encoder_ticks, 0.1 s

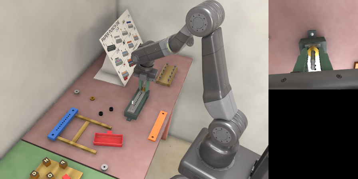R joints 4 35 94 0 51 -107, 509 -97 56, 0 0 -100, -97 -23 0, 23. Torso joints 383. Base. Camera 18 801 908, 40 -65 -65, -82 -57 7
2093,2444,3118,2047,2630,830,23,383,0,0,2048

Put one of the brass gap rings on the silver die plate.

2094,2446,3119,2047,2628,829,39,383,0,0,2048
